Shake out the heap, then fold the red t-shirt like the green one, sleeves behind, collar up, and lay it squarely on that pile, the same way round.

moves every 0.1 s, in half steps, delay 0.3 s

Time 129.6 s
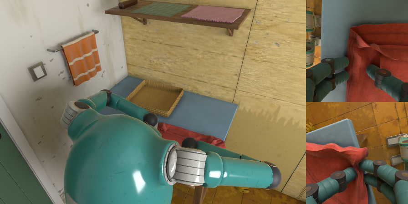C537 R542731405515599506431515429008t500488642i512511644m488517645e595667360 L493729448504600508540491591027t500524646i512480645m488481645e427664484

R503502503t500495501i500505501m500501501 Lt500496499i500500501m500500501
Rt500492501i500507501m500504501 Lt500491497i500504499m500504499
Rt500491501i500507501m500505501 Lt500488496i500507498m500507498
Rt500493501m500505501 L500502500t500493498i500505499m500505499
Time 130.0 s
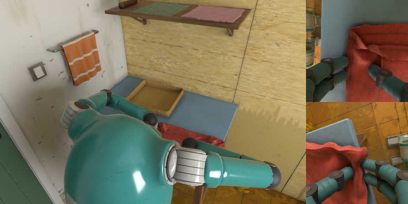C537 R542731405515599506431515429014t500486644i512515646m488517645e595667360 L493729448504600508540491591026t500523645i512480646m488480646e427664484

Rt500495501m500504501 Lt500499500i500502500m500502500
Rt500502500i500497500m500498500 L500502500t500500501i500501501m500501501
R500502500t500506499i500495499m500495499 Lt500501501i500500501m500500501
Rt500508498i500494499m500494499 L500504500t500501501i500499501m500499501
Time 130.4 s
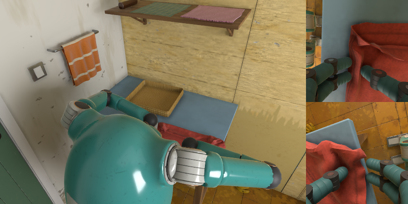C537 R542731406516599506431515429028t500477645i512522646m488522646e595667360 L493729448504600508540491591012t500514643i512485645m488485644e428664484

Rt500505499i500497499m500496499 Li500499501m500499501
R501504502t500498501i500502501m500499500 Lt500502501
Rt500495502 Li500498501m500498501
Rt500500501i500499500m500497499 Lt500502501
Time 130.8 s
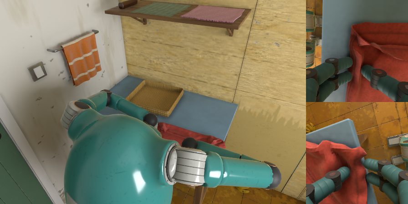C537 R542732406516599506431516429019t500483644i512517646m488520646e595667360 L493729448504600508541491591013t500515644i512486645m488486645e427664483

Rt500503500i500496499m500496499 Lt500502501i500497501m500497502
Rt500503499 L501504502t500498500i500500501m500499501
Rt500503499m500495499 Lt500490496i500506498m500505499
R500502500 Lt500482492i500512496m500511496
Ri500499500 Lt500484493i500512496m500512496
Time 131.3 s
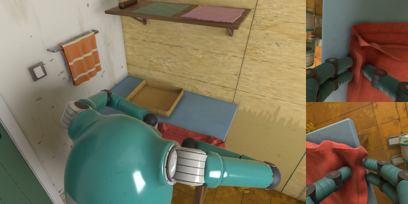C537 R542732406516598506431516429018t500483644i512516646m488521646e595667360 L493729448504600508541491591015t500517645i512485645m488486645e427664483

Lt500485493i500513495m500513495
R503502501t500502500 Lt500490496i500509497m500509497
Ri500499500 L500502500t500493498i500507498m500506499
Rm500495499 Lt500497499i500504499m500503499
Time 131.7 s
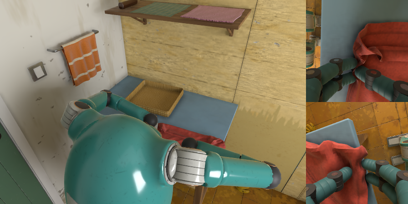C537 R542732406516599506431516429016t500485644i512514645m488520646e595667360 L493730448504600508540491591000t500505640i512492643m488492643e427664483

R501504502 L500504500t500499501i500502500m500502500
Ri500499500 Lt500501502i500501501m500500501
Rm500494499 Lt500503502i500499501m500499501
hold
Rt500502500 Lt500502501m500498501
Lt500503502i500497502m500497502
R503502501 Lt500501501i500498501
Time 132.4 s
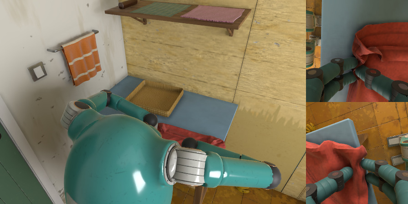C537 R542731406516599506431516429014t500486644i512513646m488520647e595667360 L493729448504600508540491591000t500509644i512493645m488493644e427664483

Ri500499500 Lt500494497i500504499m500503499
L498504501t500486493i500509496m500509496
Ri500499500m500494499
L501502502t500481489i500515493m500514494
Lt500475484i500520490m500519490
Rt500502500i500499500 L501504502t500475483i500521489m500520490
Rm500493498 Lt500475483
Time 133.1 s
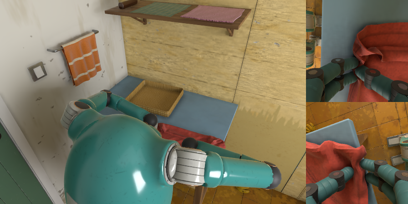C537 R542731406516599506431515429012t500487644i512513646m488520647e595667360 L493729448504600508540491591000t500505642i512494644m488494644e427664483

hold
Ri500498500
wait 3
R501500502m500493498
R501500502498502501500
Rt500502500
R503500503499500503500m500494499
hold
R503498503498500501500i500498500m500494499
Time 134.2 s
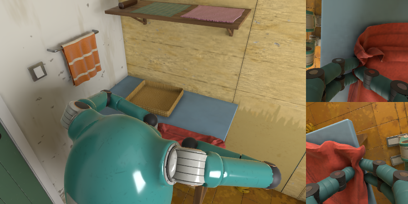C537 R542731405515599505431514429009t500488644i512511646m488518646e595667360 L493730448504600508540491591000t500505642i512495644m488495644e427664483

Rt500502499i500497499m500494498
R502500504498502501500t500503499m500493498
Rt500504499i500496499m500492498
Rt500504499i500496499m500492498
